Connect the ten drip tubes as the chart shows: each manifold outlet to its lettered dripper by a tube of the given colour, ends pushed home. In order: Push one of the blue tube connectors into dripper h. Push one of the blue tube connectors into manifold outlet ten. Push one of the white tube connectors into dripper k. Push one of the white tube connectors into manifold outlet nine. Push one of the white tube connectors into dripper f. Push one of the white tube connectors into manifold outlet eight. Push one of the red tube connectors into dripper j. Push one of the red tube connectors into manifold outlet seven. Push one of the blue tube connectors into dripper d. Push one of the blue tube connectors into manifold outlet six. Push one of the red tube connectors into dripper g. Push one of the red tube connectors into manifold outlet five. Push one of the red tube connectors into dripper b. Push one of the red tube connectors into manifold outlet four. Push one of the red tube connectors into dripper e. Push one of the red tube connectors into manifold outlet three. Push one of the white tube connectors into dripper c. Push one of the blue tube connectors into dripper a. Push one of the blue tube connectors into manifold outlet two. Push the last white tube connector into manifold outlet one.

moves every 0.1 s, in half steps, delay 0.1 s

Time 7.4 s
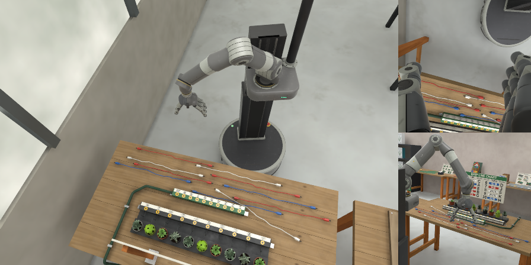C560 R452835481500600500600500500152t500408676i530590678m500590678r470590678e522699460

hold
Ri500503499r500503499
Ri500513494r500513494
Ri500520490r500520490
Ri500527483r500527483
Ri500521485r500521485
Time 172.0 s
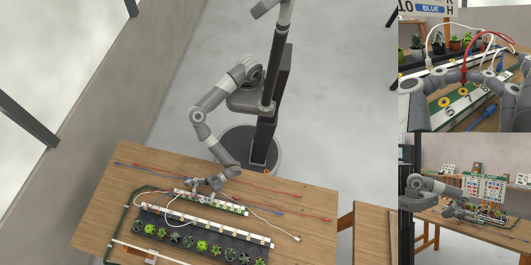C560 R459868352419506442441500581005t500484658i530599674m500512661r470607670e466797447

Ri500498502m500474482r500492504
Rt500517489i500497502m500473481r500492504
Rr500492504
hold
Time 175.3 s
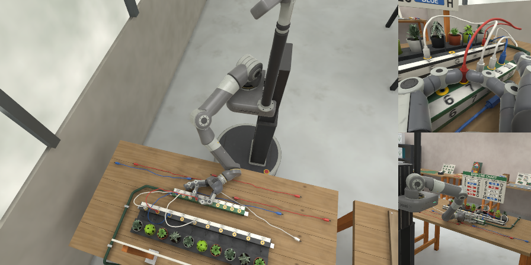C560 R459874352419506441441500581006t500483658i530595677m500512661r470596676e471794439

Rt500496500m500505500
Rt500492501i500510495m500509500r500509495
Rt500492500i500517491r500517491
Rt500497499i500523486m500504499r500517490
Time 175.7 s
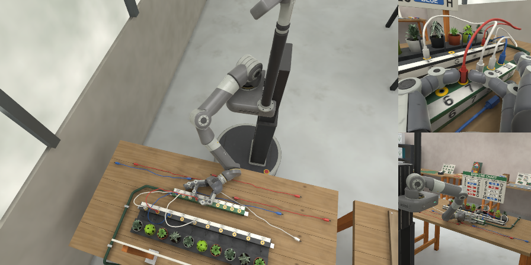C560 R458874352419506442441500581015t500479658i530597676m500517661r470597675e471794439

R506496504i500518487r500516489
R512492508r500512491
R520480513t500501500i500505496r500510492
R527466521i500509492
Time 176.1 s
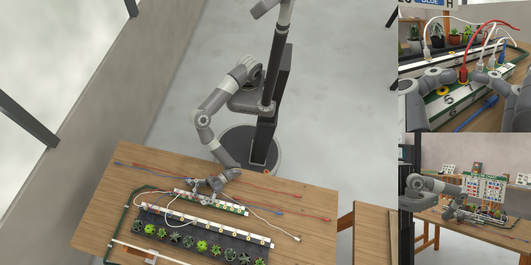C560 R459873353419506442441500581022t500476657i530617663m500521660r470619662e471794439

R531452533i500509492r500502498
R533440541i500505496r500503497
R530436545i500503497e469490537
R524442543i500501499r500504496e471490537
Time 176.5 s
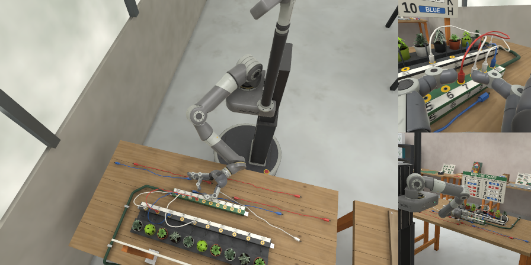C560 R467861361419507441441500581022t500476658i530624658m500521660r470622660e463790447

R515458533
R507474524r500504496
R504488512
hold
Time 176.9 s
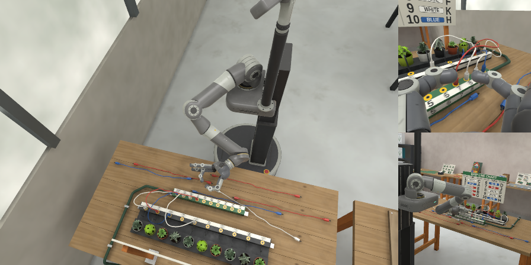C560 R470853367419507441441500581022t500476658i530625657m500521660r470622660e460790452

hold
hold
R500500502 B499500500
B492500500
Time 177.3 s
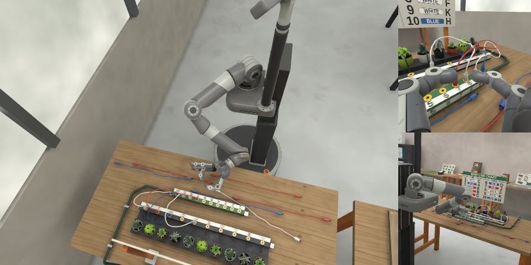C560 R470853368419506442441500581022t500476658i530625657m500521660r470622660e460790452

B480500501
B466500501
B454500502
B445500502
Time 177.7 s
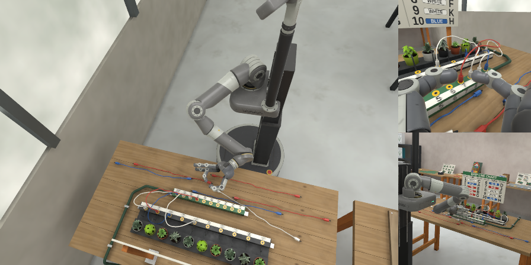C560 R481853365419506441441500581022t500476658i530625657m500521660r470622660e474790449

B442500502
B442500502
B446500502
B454500501
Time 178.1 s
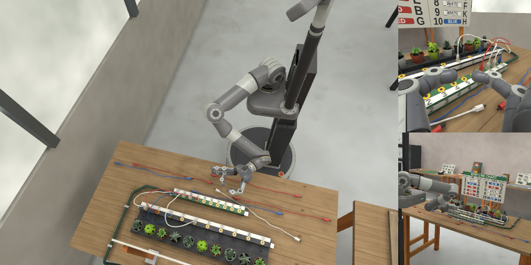C560 R504853360419506441441500581022t500476658i530625657m500521660r470622660e492791444

B465500501
B478500501
hold
hold
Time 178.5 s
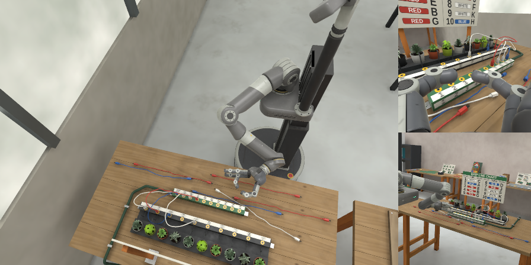C560 R520853356420506441441500581022t500476658i530625657m500521660r470622660e509791441

hold
hold
hold
hold
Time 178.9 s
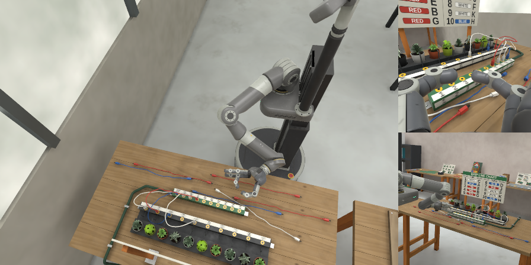C560 R520853356420506441441500580022t500476658i530625657m500521660r470622660e508791441

R504500498502498494500t500501500m500499500r500503497
R514502496504496486500i500499501m500498499r500502498
R526504491507494476500t500500501i500500499m500500501r500503497
R532506487511494468500t500501500i500500499
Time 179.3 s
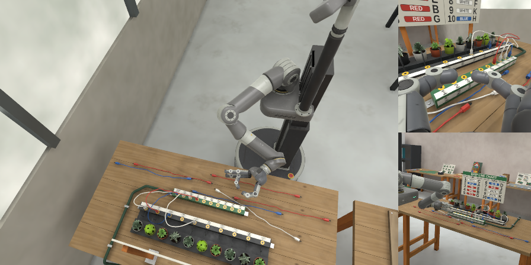C560 R521853355421511440439502580021t500477658i530625657m500521660r470621660e508788440

R539506483515492457500i500501499r500503497
R545508480516490451500
R547508480518490449500m500499500
R547508478520492447500r500503497
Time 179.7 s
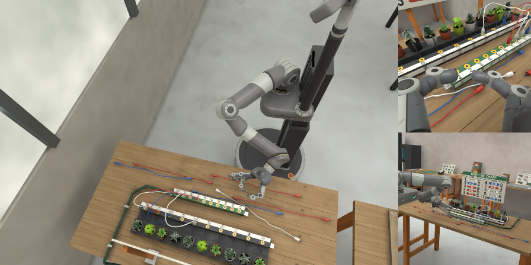C560 R531856351434543438437514576021t500477658i530625656m500521661r470620661e507771440

R547508478520494447500
R547508476520494449500r500503497
R549508476522500449500r500503497
R549510474522506451500r500503497e502496498
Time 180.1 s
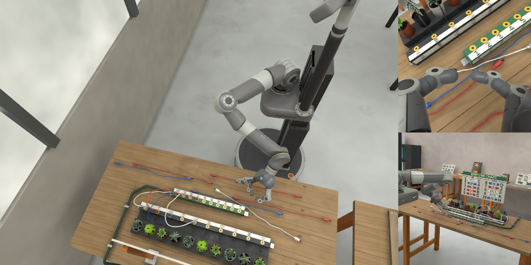C560 R542859347458573445442526578020t500477658i530625657m500520660r470618663e505763442

R551512472522514455500r500503497e509506484
R553514474523522459500e523512463
R555514472523530463500r500505496e532510451
R557514470525534467500r500506495e544512438
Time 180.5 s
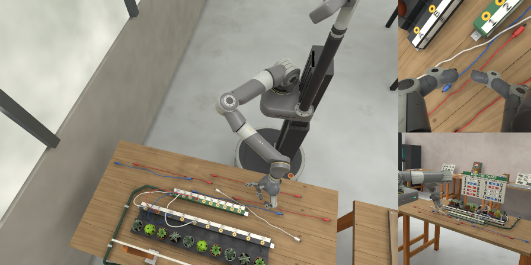C560 R555862341479591463463527589020t500477658i530625657m500520660r470616665e510765435

R557516472527536471500r500505496e550516436
R555516472527536473500r500505496
R551524476527534477500r500505496
R545530478523530483500r500505496
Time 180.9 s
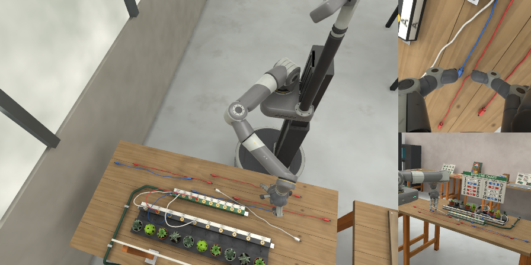C560 R566866336491598484491515598020t500477658i530625657m500520660r470620661e519768425

R533534485518520487500e539536467
R520534491510514492500
R508530498504508496500
R502522500r500502498
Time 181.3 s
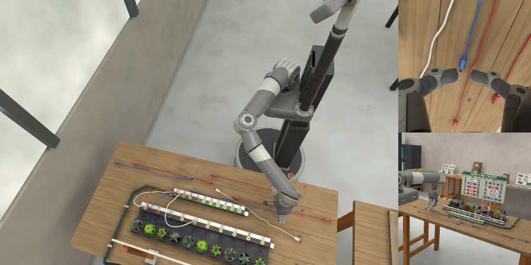C560 R574873333500600499509501600020t500477658i530625657m500520660r470623658e528774416

R502514500
hold
hold
Rr500503497
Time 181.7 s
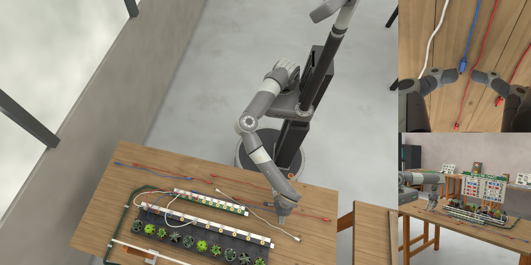C560 R574877333500600500510500599020t500477658i530625657m500520660r470623659e529776415

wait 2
R500508500
R500518500
R500530498
R498534498
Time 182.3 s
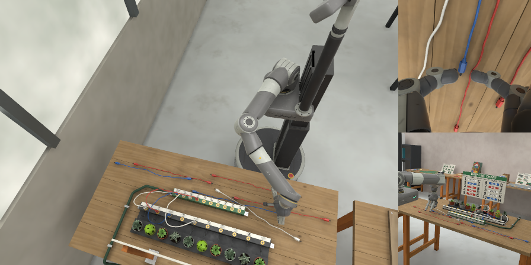C560 R574879333500600500510500599020t500477658i530625657m500520660r470622659e529777415

R500532500
R500524500500500500500
R500516502e504516498
R500510502e500514502
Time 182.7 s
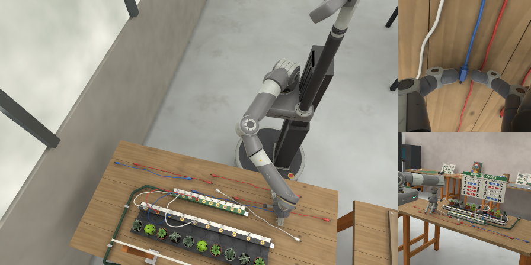C560 R574885332500600500510500599020t500477658i530625657m500520660r470622659e531781414

hold
R498500500
R500500500t500504500m500495499r500502498
Rt500505500
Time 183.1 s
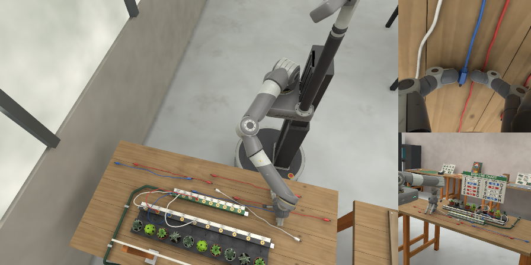C560 R574887333500600500510500599019t500477658i530625657m500520660r470622659e531783415

R500500500m500495500
Rt500504500m500495500
Rt500503500m500495500
Rt500499500m500499500
Rt500502498i500497503m500494497r500501499
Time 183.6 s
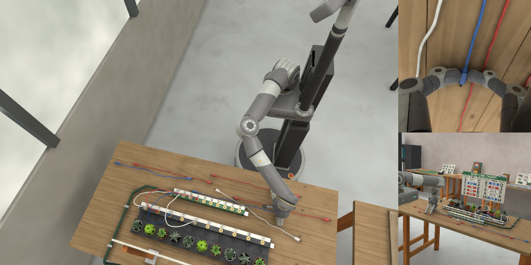C560 R574887332500600500510500599009t500482658i530625657m500514661r470622659e531783415

R500502500t500503498i500495504r500500499
Ri500495504r500499500
Rm500495498
Rt500504498i500496503m500494497r500499500
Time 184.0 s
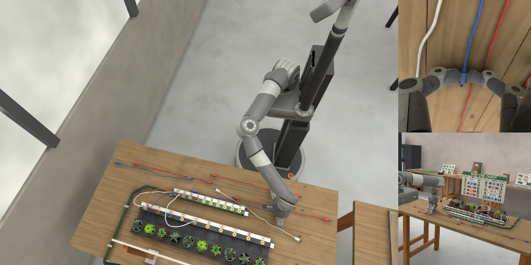C560 R574887333500600500510500599007t500482658i530620661m500513660r470620661e531783415

Ri500496503r500499501
Rt500505498i500495504m500493497
Rm500492496r500499501
Rt500506497i500497502m500491495r500498501
